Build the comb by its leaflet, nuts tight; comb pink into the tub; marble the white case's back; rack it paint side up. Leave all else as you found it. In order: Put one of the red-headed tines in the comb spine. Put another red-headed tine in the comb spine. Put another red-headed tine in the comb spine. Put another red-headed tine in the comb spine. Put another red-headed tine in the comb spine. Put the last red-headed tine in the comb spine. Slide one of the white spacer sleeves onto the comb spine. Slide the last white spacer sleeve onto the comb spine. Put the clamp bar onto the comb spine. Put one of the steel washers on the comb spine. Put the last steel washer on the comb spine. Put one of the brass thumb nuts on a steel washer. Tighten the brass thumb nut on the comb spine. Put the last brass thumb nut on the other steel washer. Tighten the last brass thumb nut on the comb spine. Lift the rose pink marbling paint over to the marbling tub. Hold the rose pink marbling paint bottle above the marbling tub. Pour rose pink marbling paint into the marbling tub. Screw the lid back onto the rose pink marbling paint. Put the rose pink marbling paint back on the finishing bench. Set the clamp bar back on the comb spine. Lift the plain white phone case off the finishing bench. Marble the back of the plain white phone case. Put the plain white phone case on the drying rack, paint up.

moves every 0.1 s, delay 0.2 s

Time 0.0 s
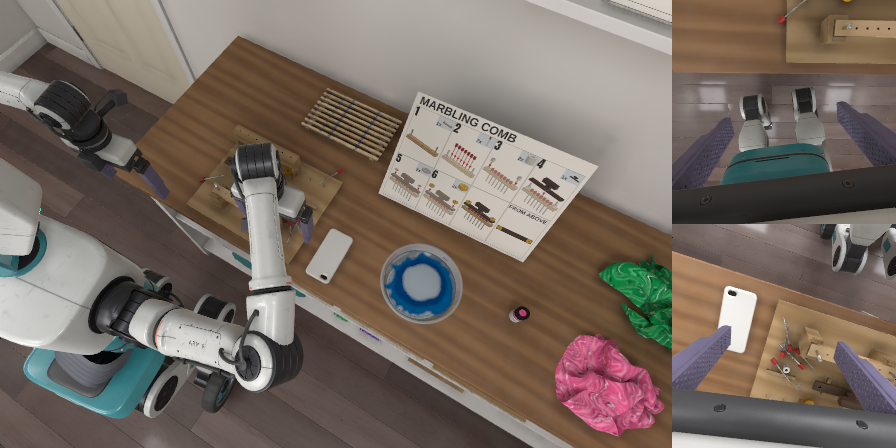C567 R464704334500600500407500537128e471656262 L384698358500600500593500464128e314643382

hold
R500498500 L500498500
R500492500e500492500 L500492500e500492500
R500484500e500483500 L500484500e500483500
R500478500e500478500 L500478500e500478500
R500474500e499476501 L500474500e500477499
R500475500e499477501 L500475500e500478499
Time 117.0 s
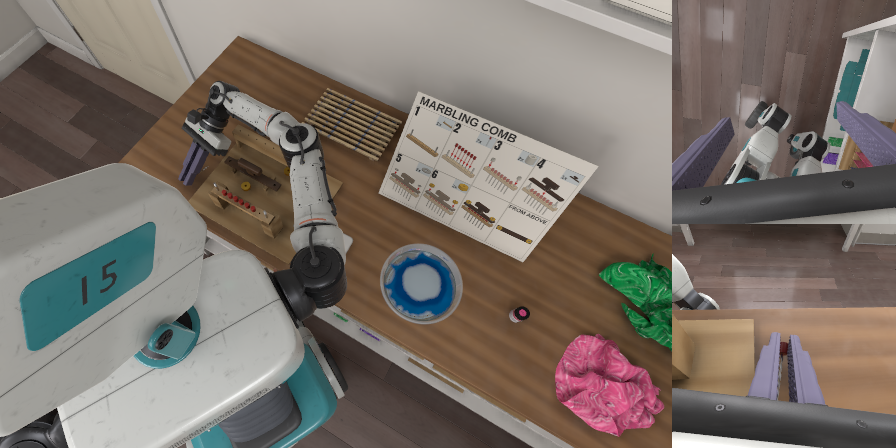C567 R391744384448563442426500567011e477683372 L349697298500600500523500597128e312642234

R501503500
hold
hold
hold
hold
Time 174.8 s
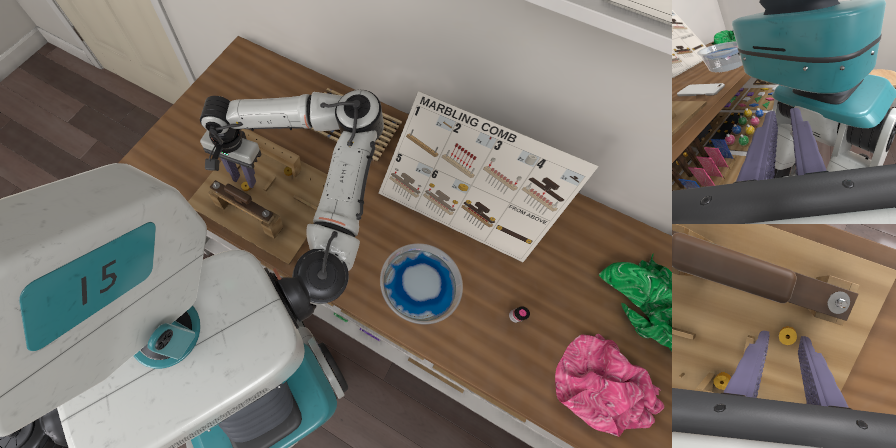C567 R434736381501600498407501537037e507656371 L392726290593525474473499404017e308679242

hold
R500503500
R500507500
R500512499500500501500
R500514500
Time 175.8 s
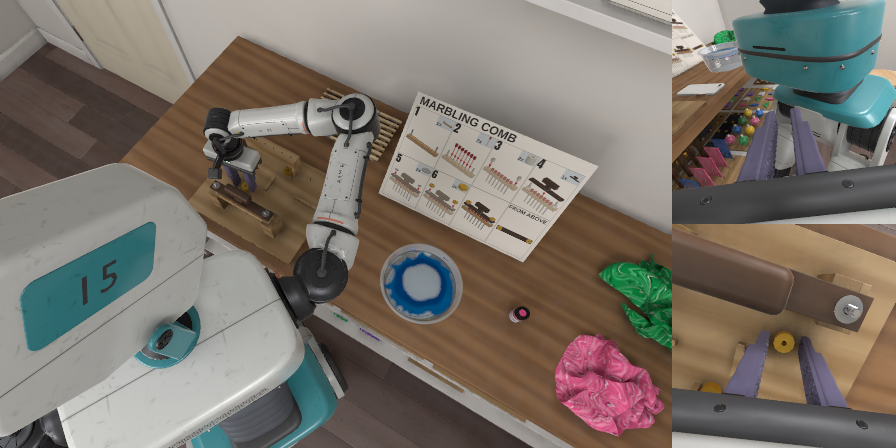C567 R433744382500600500407500537037e506659372 L392726290593525474473499404017e308679242

hold
R500500500500500500492
hold
hold
R500500500500500500492
hold
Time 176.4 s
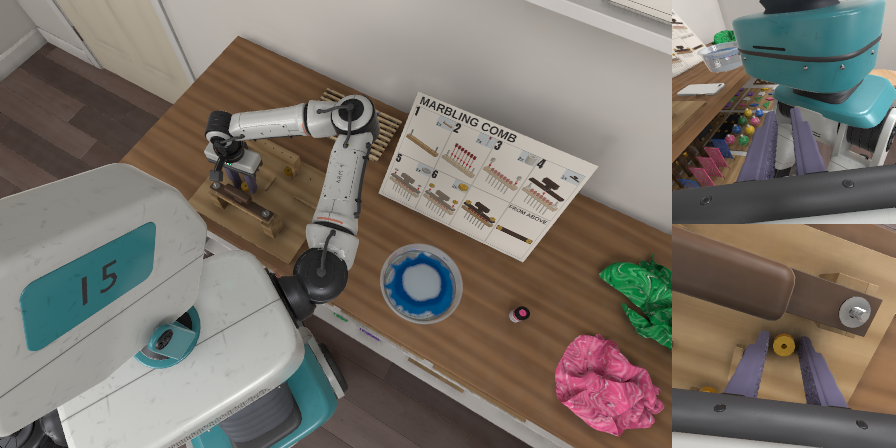C567 R433746382500600500407500537031e506660372 L392726290593525474473499404017e308679242

R500500500500500500492
hold
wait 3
R500496500500499500500
R500491500500497500500
R499481500500490500500
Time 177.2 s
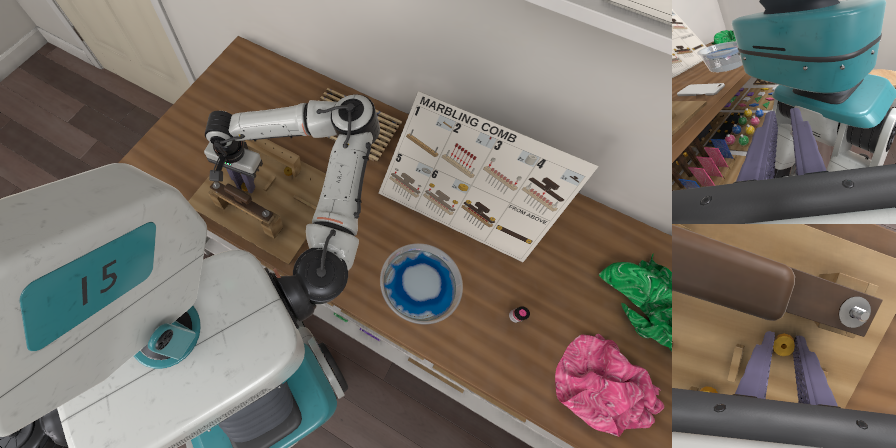C567 R433746382500600500407500537025e506660372 L392726290593525474473499404017e308679242

R498472501500483500500
R496461502500474499500
R494453503500466499500
R493450502500461500500e494480497
R492453500500460500500e493481497
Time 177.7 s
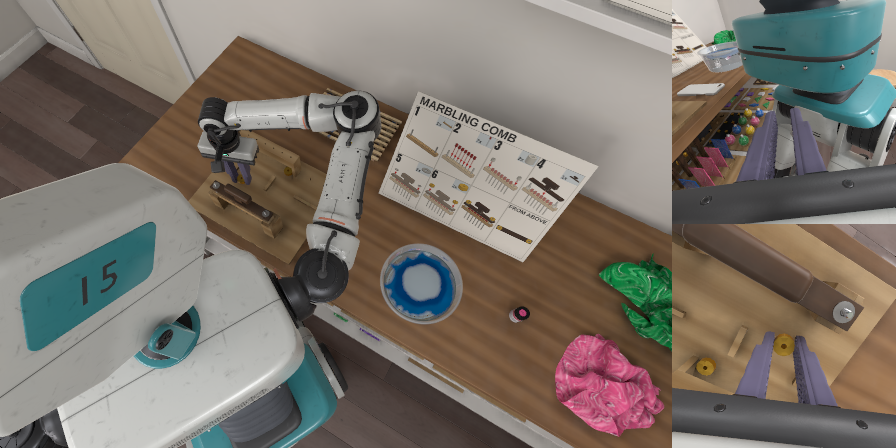C567 R432733382500600500401500511025e506656371 L392726290593525474473499404017e308679242

R489465493500460499500e489487499
R486480486500461499500e486493501
R483497479500463500500e486498502
R482508474500468500500
R486510478500477500500
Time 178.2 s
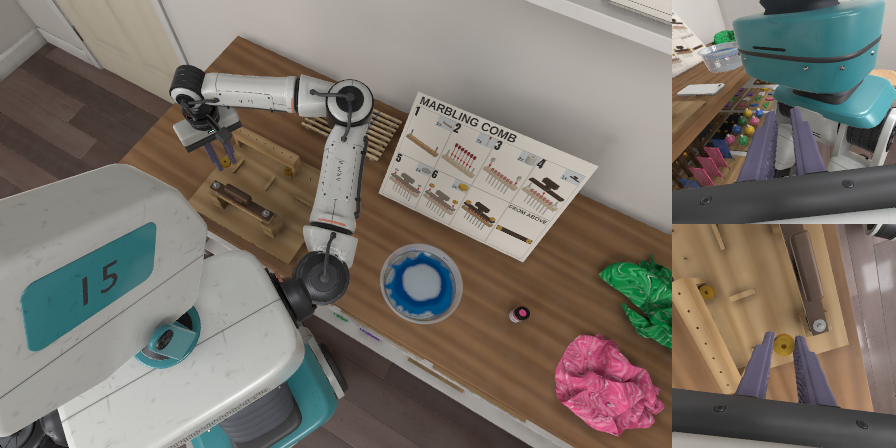C567 R426712379500600500424500435025e500648371 L392726290593525474473499404017e308679242

R491508486500485500500
R496504493
R499501497499498501500
hold
hold
